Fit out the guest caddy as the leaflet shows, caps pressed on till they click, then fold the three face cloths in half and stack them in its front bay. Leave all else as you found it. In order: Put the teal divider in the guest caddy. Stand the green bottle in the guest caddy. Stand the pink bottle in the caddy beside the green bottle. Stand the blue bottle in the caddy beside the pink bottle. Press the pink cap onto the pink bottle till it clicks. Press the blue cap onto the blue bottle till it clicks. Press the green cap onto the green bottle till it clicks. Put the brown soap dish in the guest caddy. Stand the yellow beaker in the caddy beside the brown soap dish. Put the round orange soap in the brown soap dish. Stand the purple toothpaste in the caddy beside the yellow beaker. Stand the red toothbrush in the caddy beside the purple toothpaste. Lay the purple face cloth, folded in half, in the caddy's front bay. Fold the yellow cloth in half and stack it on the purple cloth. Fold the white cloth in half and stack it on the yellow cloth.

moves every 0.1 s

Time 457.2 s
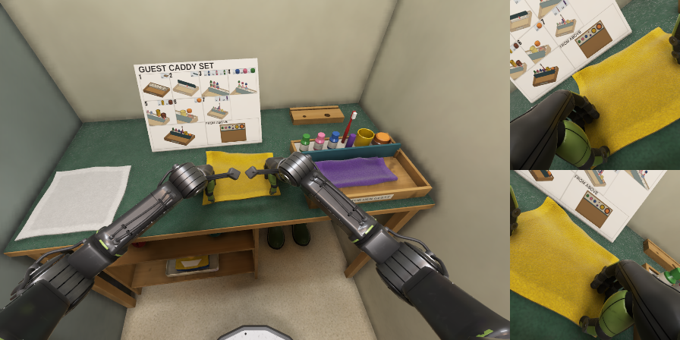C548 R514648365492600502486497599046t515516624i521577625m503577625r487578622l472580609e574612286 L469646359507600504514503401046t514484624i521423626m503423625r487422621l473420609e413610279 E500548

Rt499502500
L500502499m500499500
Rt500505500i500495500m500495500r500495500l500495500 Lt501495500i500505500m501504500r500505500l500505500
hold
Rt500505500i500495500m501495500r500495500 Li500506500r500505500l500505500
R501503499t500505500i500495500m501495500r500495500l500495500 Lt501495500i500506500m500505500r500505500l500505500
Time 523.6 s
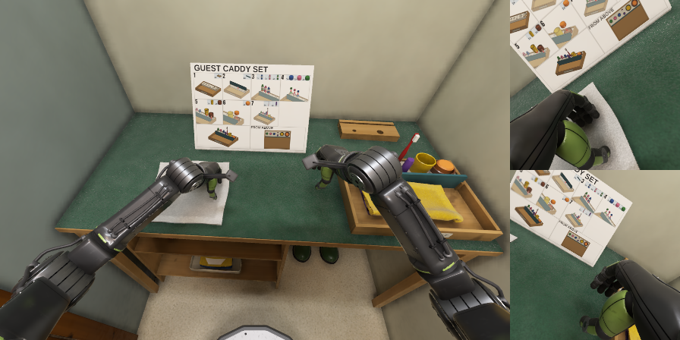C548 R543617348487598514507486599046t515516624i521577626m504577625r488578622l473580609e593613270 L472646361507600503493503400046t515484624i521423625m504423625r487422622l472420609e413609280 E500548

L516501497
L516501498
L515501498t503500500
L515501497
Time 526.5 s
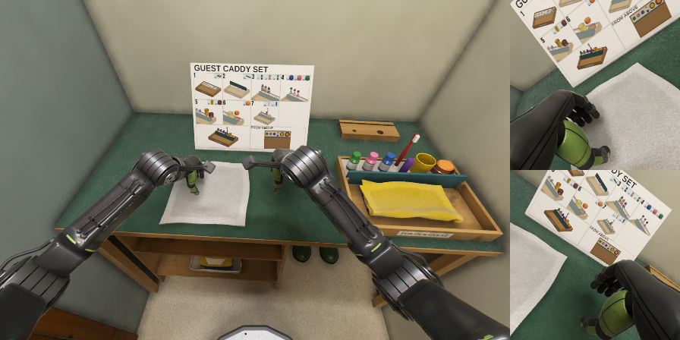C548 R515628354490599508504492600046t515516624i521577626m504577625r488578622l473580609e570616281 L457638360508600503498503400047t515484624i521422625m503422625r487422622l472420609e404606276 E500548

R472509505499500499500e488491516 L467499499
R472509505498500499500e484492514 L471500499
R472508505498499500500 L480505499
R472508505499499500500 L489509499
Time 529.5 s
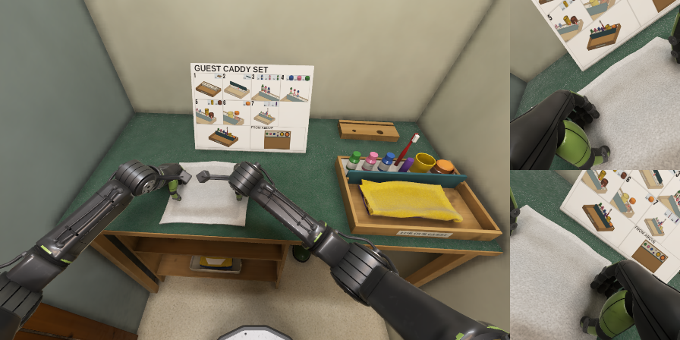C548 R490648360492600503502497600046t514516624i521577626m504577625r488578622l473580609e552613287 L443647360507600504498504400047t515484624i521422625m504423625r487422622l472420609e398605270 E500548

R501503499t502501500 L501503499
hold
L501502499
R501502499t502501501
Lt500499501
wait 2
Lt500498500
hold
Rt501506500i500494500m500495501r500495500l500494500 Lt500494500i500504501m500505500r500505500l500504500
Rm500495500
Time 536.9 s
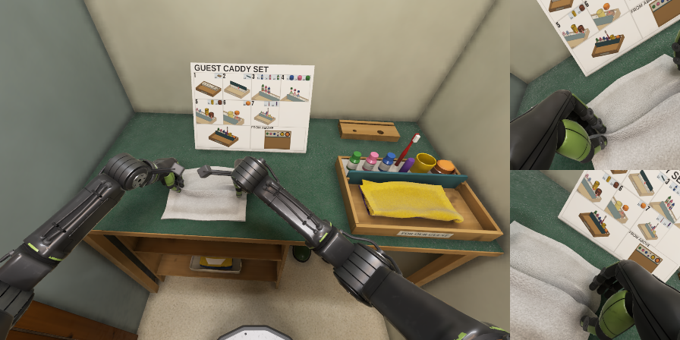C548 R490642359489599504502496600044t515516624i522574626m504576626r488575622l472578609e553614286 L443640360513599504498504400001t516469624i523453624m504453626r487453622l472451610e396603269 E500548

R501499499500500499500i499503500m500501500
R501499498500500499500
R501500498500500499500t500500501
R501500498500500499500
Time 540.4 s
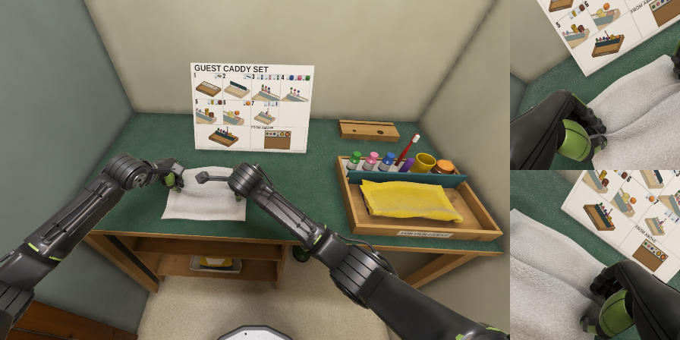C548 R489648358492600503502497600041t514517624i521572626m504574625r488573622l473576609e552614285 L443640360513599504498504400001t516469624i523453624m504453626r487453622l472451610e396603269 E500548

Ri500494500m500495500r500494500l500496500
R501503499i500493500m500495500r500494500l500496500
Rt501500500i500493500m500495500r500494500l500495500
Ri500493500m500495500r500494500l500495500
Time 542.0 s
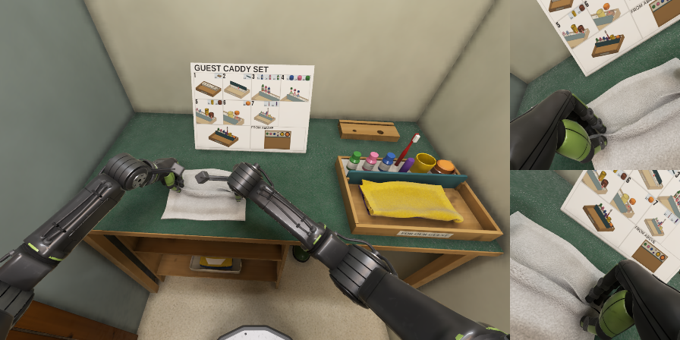C548 R489648359492600503502497600018t514516624i521548625m504552626r488547622l472551610e551614285 L443640360513599504498504400001t516469624i523453624m504453626r487453622l472451610e396603269 E500548

Rt501514499m501498499
R502503497t502522497i499494498m501496498
Rt502529494i499489496m501494497
Rt502525494i499488495m500493497
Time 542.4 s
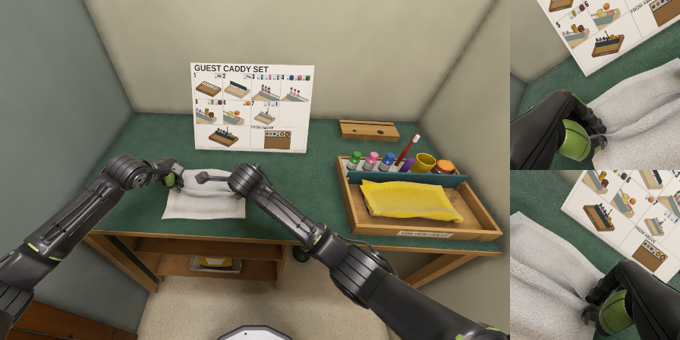C548 R489648358492600503502497600009t515526624i521548625m504551626r488547622l472549610e552614285 L443640360513599504498504400001t516469624i523453624m504453626r487453622l472451610e396603269 E500548

Rt501523494m500491497
Rm501491496
R502503499t501523493i495491496m501491496
Rt501524493
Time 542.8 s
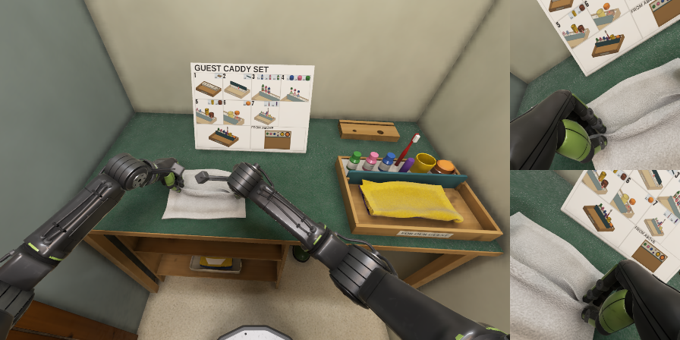C548 R489647358492600503503497600006t516526624i525546624m504550626r488547622l472549610e552614285 L443640360513599504498504400001t516469624i523453624m504453626r487453622l472451610e396603269 E500548

hold
hold
hold
hold
hold
R503503499
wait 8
R503501498500500500500 L501498499
R503499499 L501497499
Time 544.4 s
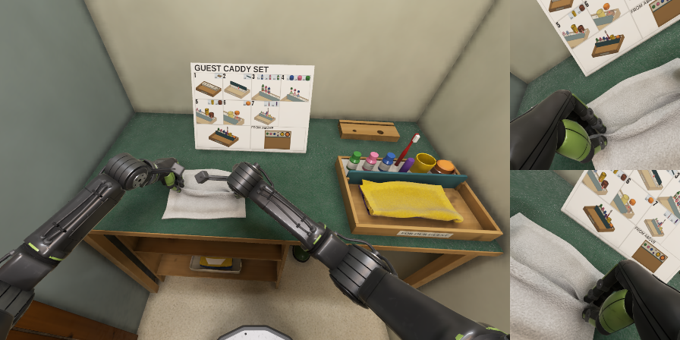C548 R489647358492600503502497600006t515527624i523547625m503550627r488547622l472549610e552614285 L444640360513599503498504400001t516469624i523453624m504453626r487453622l472451610e396603269 E500548

R503497499500500501500i496490495
R503495499t502524493 L501497499
R503494498500500501500 L501497499
R502493499501500501500i500487494 L501496499
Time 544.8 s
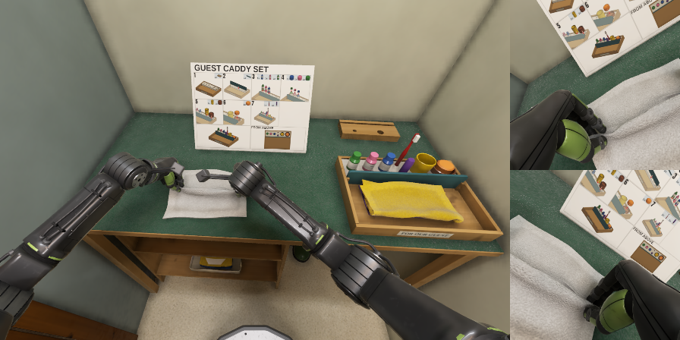C548 R490646358491600503502497600006t514529624i518550625m503550627r488547622l472549610e552614285 L444640360513599503498504400001t516469624i523453624m504453626r487453622l472451610e396603269 E500548

R502493499501500501500t503522493
R502493499 L500497499501500501500
R502493499500500501500 L500496499
R502493499500500502500 L501496499
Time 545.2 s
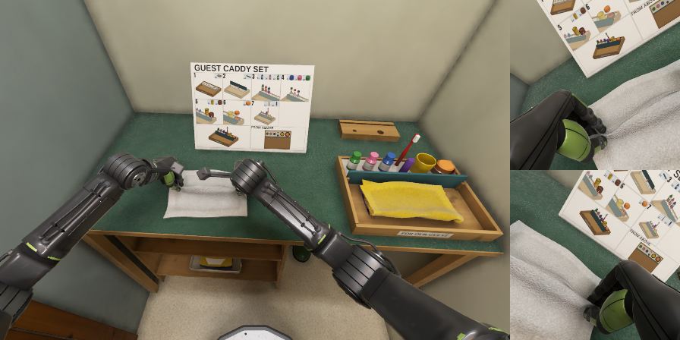C548 R490643358490599504502496600006t514529624i517549625m503550627r488547622l472549610e553614285 L443639360512599504498505400001t516469624i523453624m504453626r487453622l472451610e395603269 E500548

R502493499 L501495499
R502493499501500501500 L501494499
R501491500 L501493499
R501491499 L501492499500500499500
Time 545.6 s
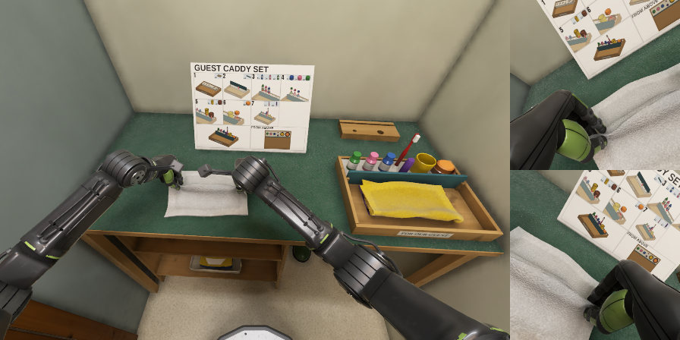C548 R490641358488599505502496600006t514529624i517550625m503550627r488547622l472549610e554614285 L444637360512599504498505400001t516469624i523453624m504453626r487453622l472451610e395602270 E500548

R502491499500500501500 L500492499
R502491499 L500492499
R502491499501500501500 L501492499501500500500
R501493499 L501492499
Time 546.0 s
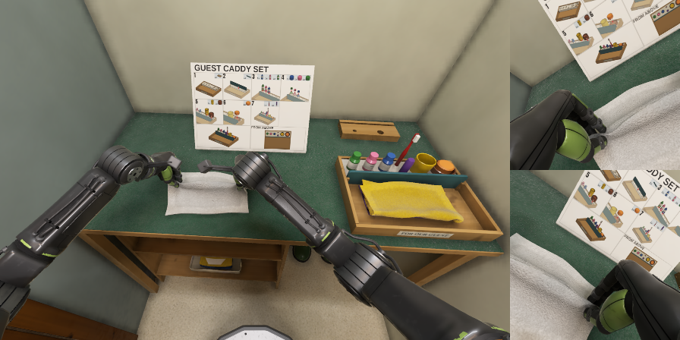C548 R490637358487599505502495600006t514529624i517550625m503550627r488547622l472549610e554614286 L444634360513599505498505400001t516469624i523453624m504453626r487453622l472451610e395601270 E500548

R501496499 L501495499500500499500
Li496510495
L500499499500500500500
hold
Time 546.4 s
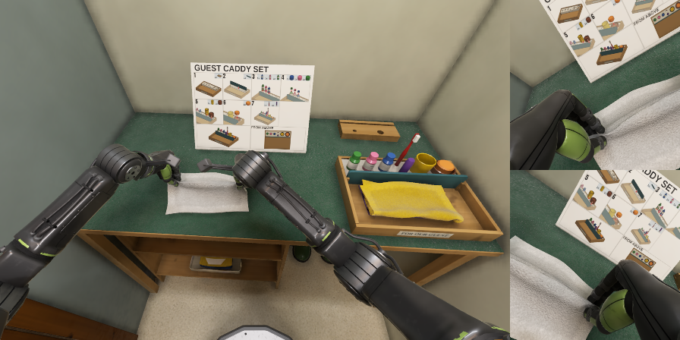C548 R490636358487599505502495600006t514529624i517550625m503550627r488547622l472549610e554613286 L443633360514599505498505400001t515469624i519452624m504453626r487453622l472451610e394601270 E500548

L501498499i500512495
hold
Lt502480493
L501499499
hold
L501500499
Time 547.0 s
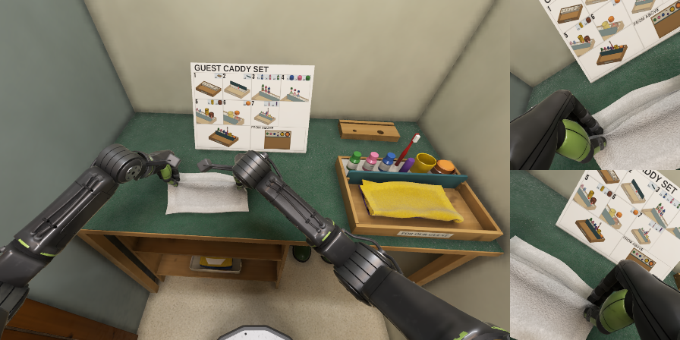C548 R490636358487599505502495600006t514529624i517550625m503550627r488547622l472549610e554613286 L444633360514599505498505400002t515470624i517453624m504453626r487453622l472451610e394601270 E500548

hold
hold
hold
R502496499 L501495499
R502493499 L501492499
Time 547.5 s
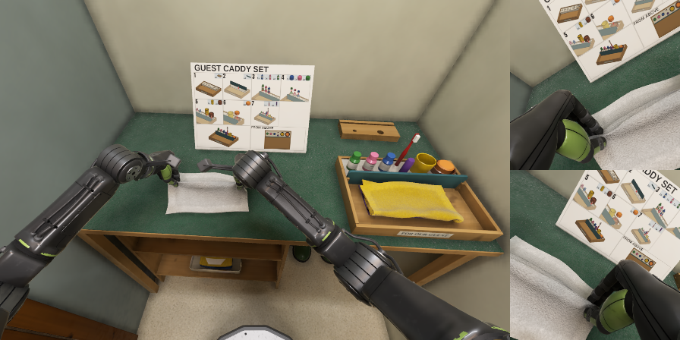C548 R490636358487599505502495600006t514529624i517550625m503550627r488547622l472549610e554613286 L444633360514599505498505400002t515470624i517453624m504453626r487453622l472451610e395601270 E500548

R501488499 L501487499501500500500
R501485499501500500500 L501484499
R501483499 L500482499501500500500
R501483499501500500500 L500482498501500501500
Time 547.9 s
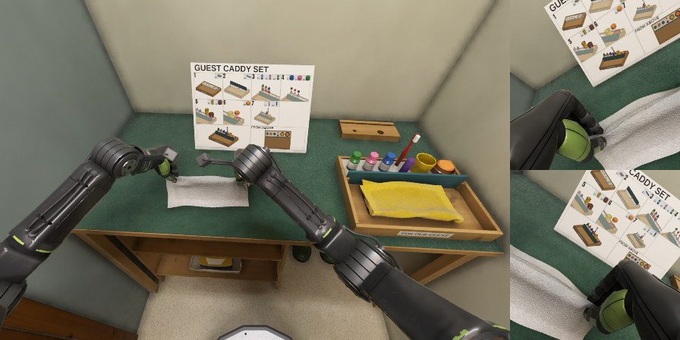C548 R490631358487599506502494600006t514529624i517550625m503550627r488547622l472549610e553612287 L444627360514599506498506400002t515470624i517453624m504453626r487453622l472451610e394600271 E500548

R501482499502500500500 L501482498501500501500
R501483499 L501481499501500500500
R501483499501500501500 L501481499501500500500
R501483499501500501500 L500482498501500500500
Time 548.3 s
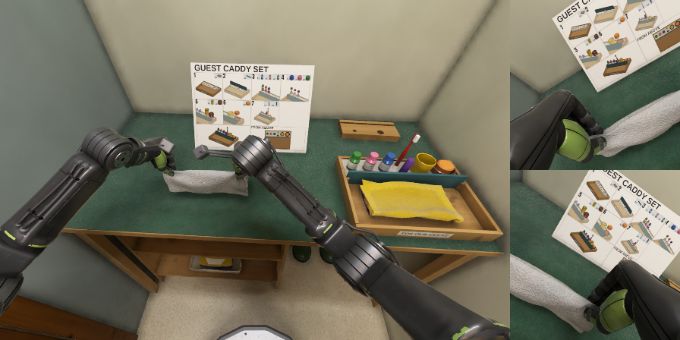C548 R490625358487599508502492600006t514529624i517550625m503550627r488547622l472549610e553610289 L444621360514599507498508400002t515470624i517453624m504453626r487453622l472451610e393597273 E500548

R501483499e501493507 L501482499
R501483499501500500500 L501482499501500500500
R503483499 L502482499502500500500
R503483500501500500500 L503482499
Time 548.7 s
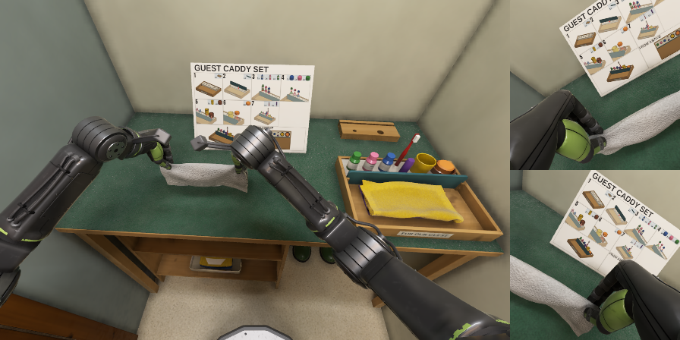C548 R491617358486599509502491600006t514529624i517550625m503550627r488547622l472549610e553608292 L444613359514599510498510401002t515470624i517453624m504453626r487453622l472451610e392595274 E500548

R505483501502499500500e506491509 L505482499501500500500
R507482502503498500500e515487513 L508481500502499500500
R512480505503497500500e520483515 L511479501503497501500
R515478507503497500500e522482514 L515477501503497501500
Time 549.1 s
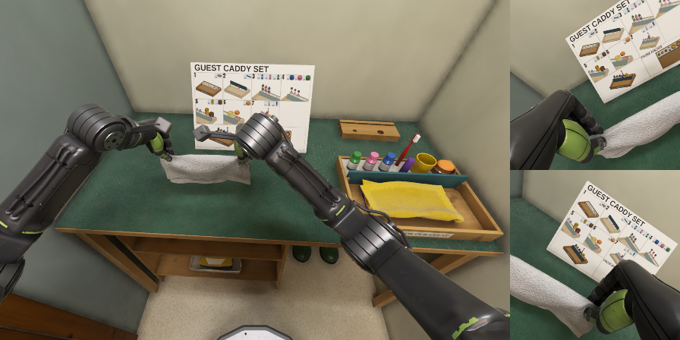C548 R493609360486598513500487599006t514529624i517550625m503550627r488547622l472549610e558603297 L447605360513598513500513401002t514470624i517453624m504453626r487453622l472451610e394594278 E500548

R517476507503496500500e519484510 L517476501503497500500
R517476507503496500500e519486508 L517476502504496500500
R518479509504496500500e520487507 L519478502504496500500
R521482510504496500500 L521482502503496500500
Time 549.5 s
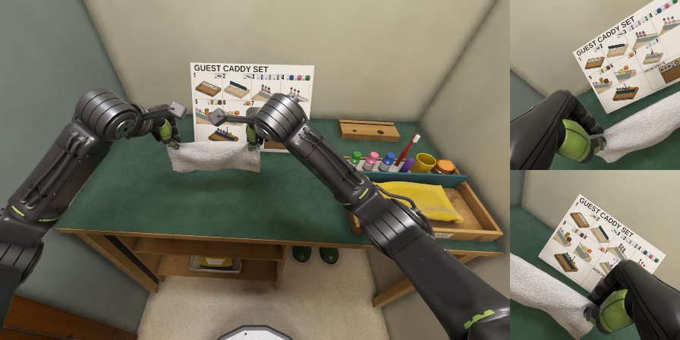C548 R500600364485598517494482598005t514529624i517550625m503550627r488547622l472549610e567596300 L454595361513597519506518402002t514470624i517453624m504453626r487453622l472451610e399592285 E500548

R525485512503495501500 L526486503502495501500
R528489513502494501500 L530489504502494501500
R530492515502493501500 L532491504502493501500
R530493515502493501500 L533493504502493500500
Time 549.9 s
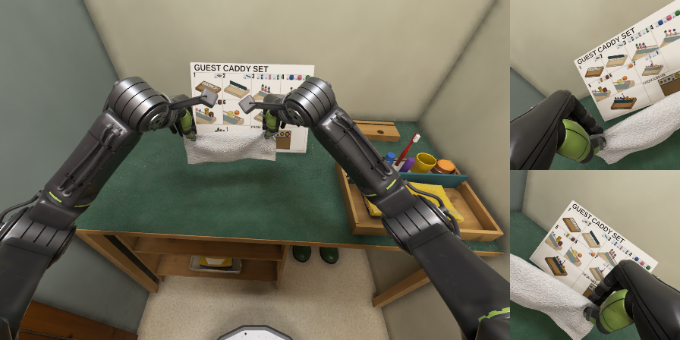C548 R511596370483597518486479597005t515530624i517550625m503550627r488547622l472549610e576594300 L465590363510597522514521403002t514469624i517453624m504452626r487453622l472451610e410591294 E500548

R530493515502493500500 L533494504502493500500
R530493515502494500500 L532494504502493501500
R529493515502494501500 L532493504502494501500
R530493515502493501500 L533494504502494501500e531491515
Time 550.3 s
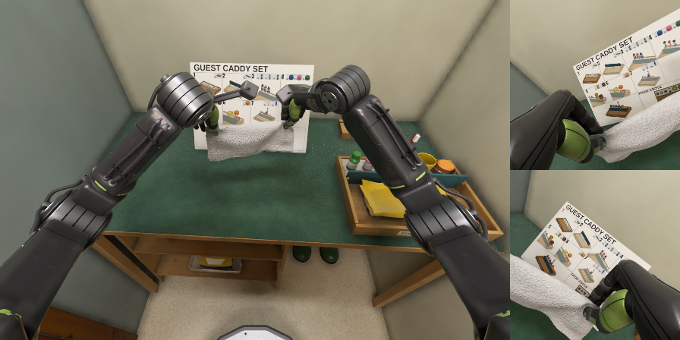C548 R523593377480596519476477594005t515530624i517551625m503550627r488547622l472549610e584591298 L479588366507596526523524406002t514469624i517453624m504452626r487453622l472451610e424590301 E500548

R530493515502493500500 L533494504502493500500
R529493515502494500500 L532493504502493500500e530485514
R528494514502494500500 L530494504502494500500e526482513
R527494514502494500500 L528494504502494500500e527484511
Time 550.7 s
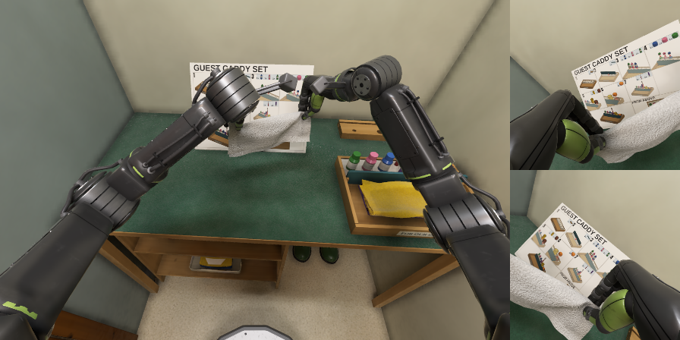C548 R536591384478596519467474591005t516530624i517551625m503550627r488547622l472549610e590588297 L492586368504596529532526409002t514469624i517453624m504452626r487453622l472451610e436584307 E500548

R522494511502495500500 L524495503501495500500
R518495509501496500500 L520496502501496500500
R512495506 L513496501501497500500
R506497503501499500500 L506497500501498500500
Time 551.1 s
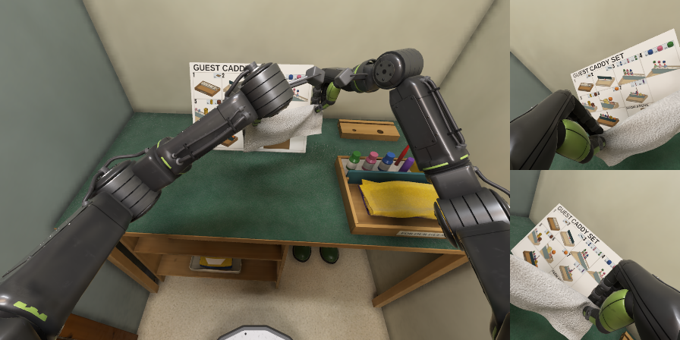C548 R544589389476595519462473588005t516530624i517551625m503550627r488547622l472549610e592584298 L501584370502595530538528412002t513469624i517453624m504452626r487453622l472451610e445580309 E500548

R502499500501499500500 L501498499
hold
hold
L499499499
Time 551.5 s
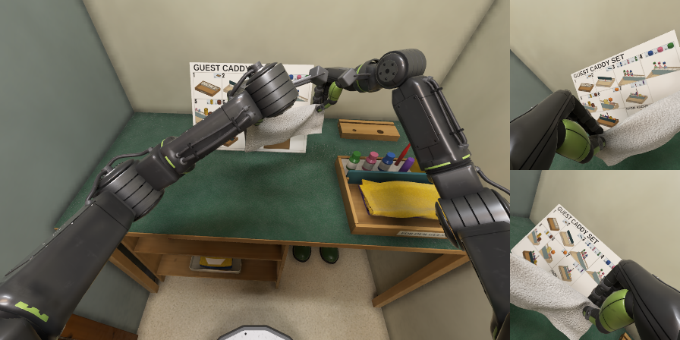C548 R545589389476595519461472588005t516530624i517551625m503550627r488547622l472549610e592585297 L502584370501595531539528412002t513469624i517453624m504452626r487453622l472451610e446580309 E500548

hold
hold
R498498499 L498499499
L497499498
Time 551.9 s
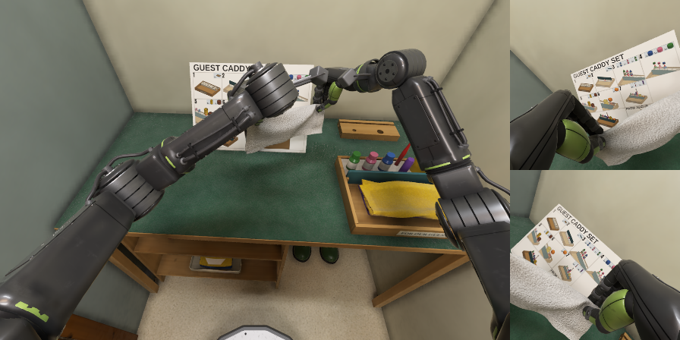C548 R545589389476595520461472588005t516530624i517551625m503550627r488547622l472549610e592585297 L502584370501595531539528412002t513469624i517453624m504452626r487453622l472451610e446580309 E500548

R498499498 L497498498
R498499498
L498499499
hold
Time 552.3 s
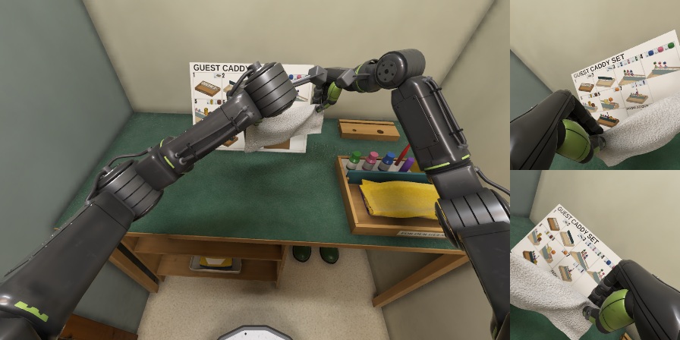C548 R544589389476595520461472588005t516530624i517551625m503550627r488547622l472549610e592585297 L502584370502595531539528412002t513469624i517453624m504452626r487453622l472451610e446580309 E500548

hold
hold
hold
hold
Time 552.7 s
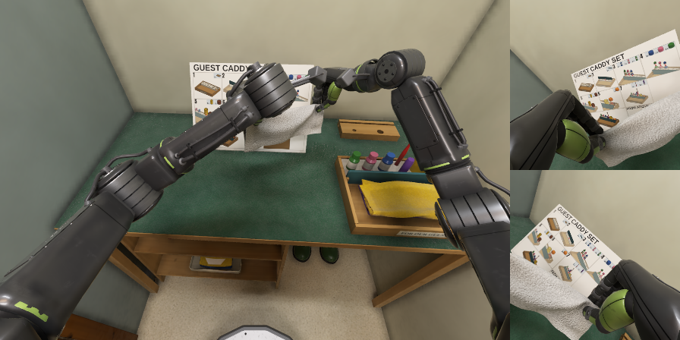C548 R544589389476595520461472588005t516530624i517551625m503550627r488547622l472549610e592585297 L502584370501595531539528412002t513469624i517453624m504452626r487453622l472451610e446580309 E500548

hold
hold
hold
hold
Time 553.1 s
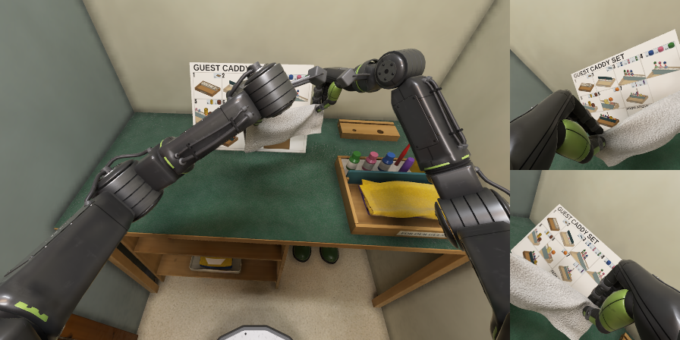C548 R544589389476595520461472588005t516530624i517551625m503550627r488547622l472549610e592585297 L502584370501595531539528412002t513469624i517453624m504452626r487453622l472451610e446580309 E500548

hold
hold
hold
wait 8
B500498493
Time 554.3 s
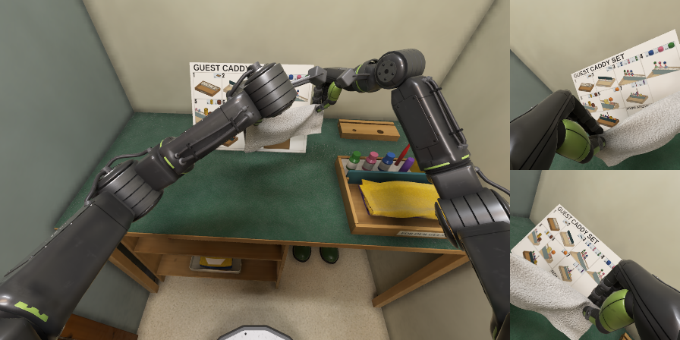C548 R544589389476595520461472588005t516530624i517551625m503550627r488547622l472549610e592585297 L502584370501595531539528412002t513469624i517453624m504452626r487453622l472451610e446580309 E500548

B500494480
B500489465
B500484452
B500480441
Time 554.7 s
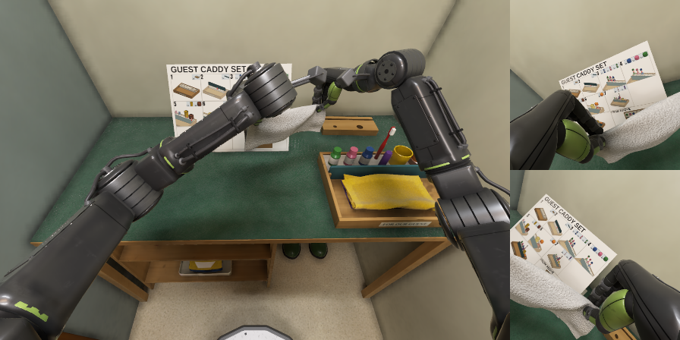C548 R545589389477595519461472588005t516530624i517551625m503550627r488547622l472549610e596585296 L502584370502595531539528412002t514469624i517453624m504452626r487453622l472451610e450580310 E500548

R503499499 B500478432
B499477428
L499498498 B499477427
B499477429
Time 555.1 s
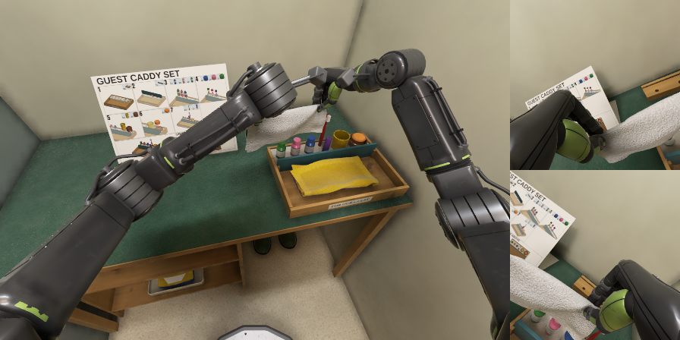C548 R544589389476595519461472588005t515530624i517551625m503550627r488547622l472549610e592585297 L502584369501595531539528412002t514469624i517453624m504452626r487453622l472451610e446580309 E500548

L498498498500500500500 B500479435
B500482444
B500486456
B500491470
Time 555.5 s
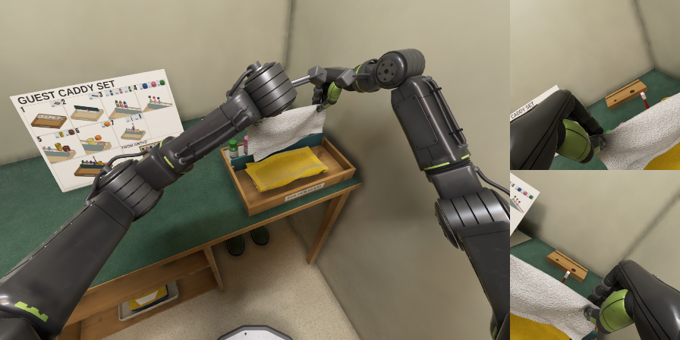C548 R544589389476595519461472588005t514530624i517551625m503550627r488547622l472549610e591585297 L501584370501595531539528412002t515469624i517453624m504453626r487453622l472451610e445580309 E500548

B500496485
hold
hold
hold
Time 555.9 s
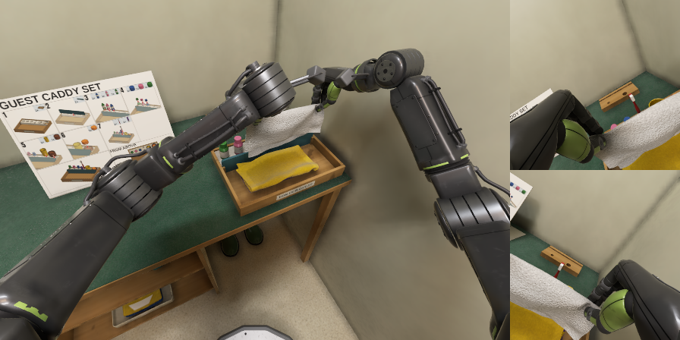C548 R544589389476595520461472588005t514530624i517551625m503551627r488547622l472549610e592585298 L501584370501595531539528412002t515469624i517453624m504453626r487453622l472451610e446580309 E500548

hold
hold
hold
hold
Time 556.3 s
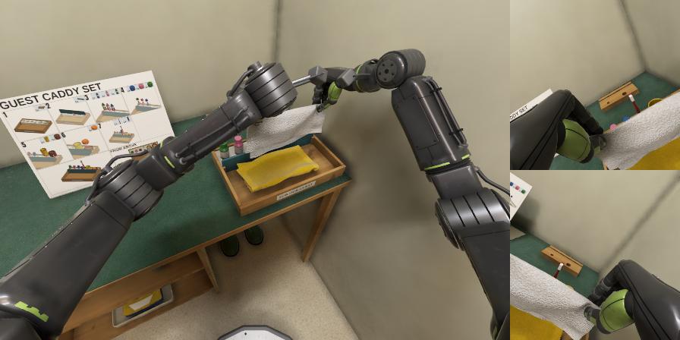C548 R544589389476595519461472588005t514530624i517551625m503551627r488547622l472549610e592585298 L502584370501595531539528412002t515469624i517453624m504453626r487453622l472451610e446580309 E500548

hold
hold
hold
hold
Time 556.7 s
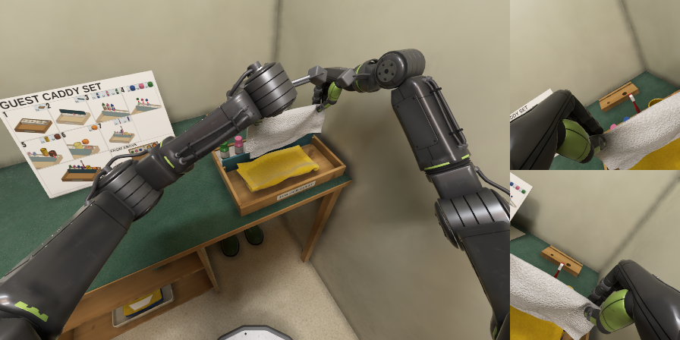C548 R544589389476595519461472588005t514530624i517551625m503551627r488547622l472549610e592585298 L502584370501595531539528412002t515469624i517453624m504453626r487453622l472451610e446580309 E500548

hold
hold
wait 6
R500500498 L500500498
R500502496 L500502497
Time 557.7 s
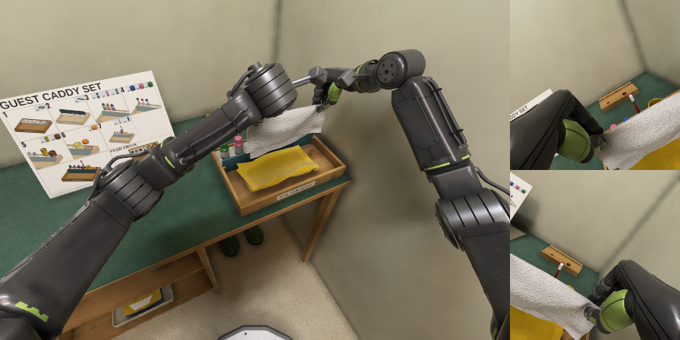C548 R545590389476595519461472588005t514530624i517551625m503551627r488547622l472549610e592585297 L502584370501595531539528412002t515469624i517453624m504453626r487453622l472451610e446580309 E500548

R501505493500501500500 L500505494500501500500
R502508491 L500508492
R502512489501501500500 L501511491501501500500
R503515487501502500500 L502513490501502500500
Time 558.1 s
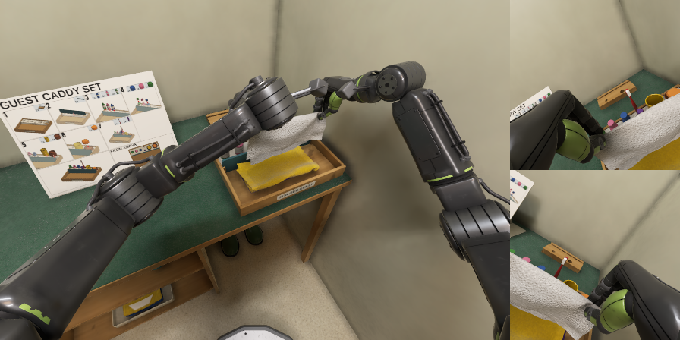C548 R546594385477595521462472588005t514530624i517551625m503551627r488547622l472549610e594588294 L503589367502595532538529412002t515469624i517453624m504453626r487453622l472451610e445583308 E500548

R504516486 L502515489
R504517486500502501500 L502516488500502500500
R503517486 L502515488
R503516487500502500500 L502514489500501500500
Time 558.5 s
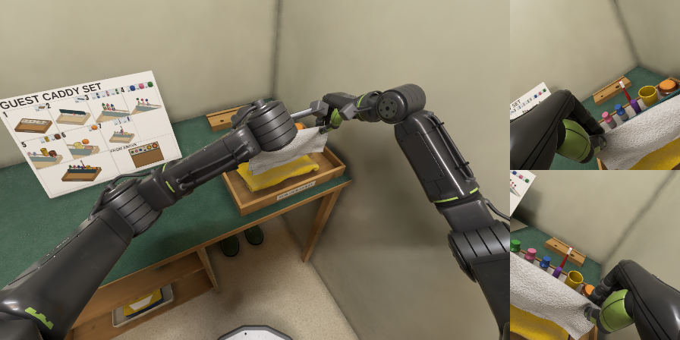C548 R548602379476595521465471589005t513530624i517551625m503551627r488547622l472549610e598594287 L504596362503595532535529411002t515469624i517453624m504453626r487453622l472451610e444589306 E500548

R502513489 L501512491500501500500
R502510490 L500510492501501500500
R501507493500501500500 L500507494500501500500
R500504496 L500503496500501500500
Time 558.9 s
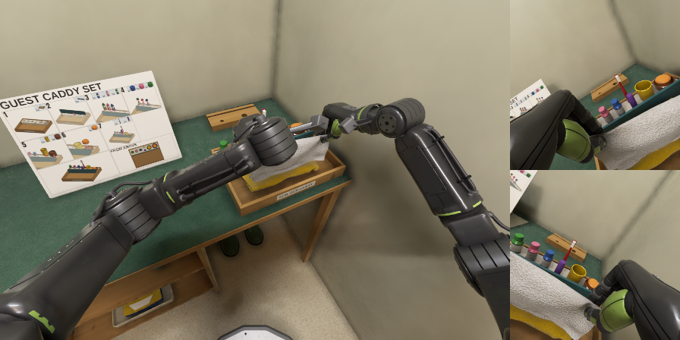C548 R549606376477595522466471590005t513530624i517551625m503551627r488547622l472549610e600597283 L505600360503595532534529411002t515469624i517453624m504453626r487453622l472451610e443592304 E500548

R500501498
hold
hold
L499499499
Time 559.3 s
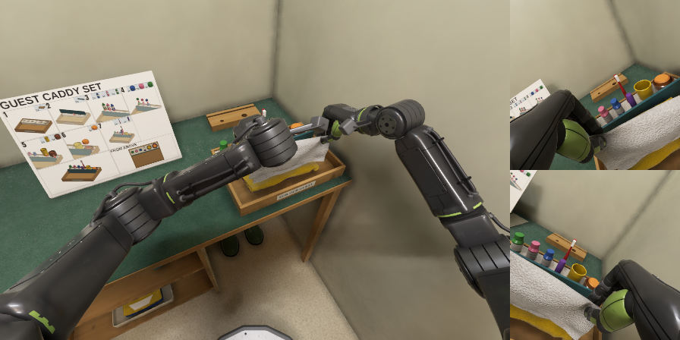C548 R549607376477595522466471590005t513530624i517551625m503551627r488547622l472549610e600597283 L505600359503595532534529410002t515469624i517453624m504453626r487453622l472451610e443592304 E500548

hold
hold
hold
hold
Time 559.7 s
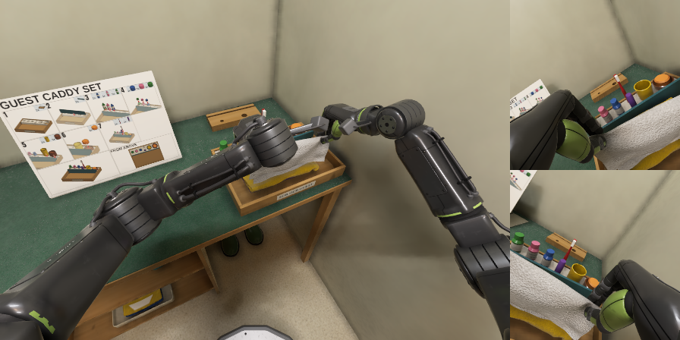C548 R549607376477595522466471590005t513530624i517551625m503551627r488547622l472549610e601597283 L505600359503595532534529410002t515469624i517453624m504453626r487453622l472451610e443592304 E500548

R499500499 L498500499
R499501499 L498502499
R500504498 L499504499499500500500
R500505498 L499505499
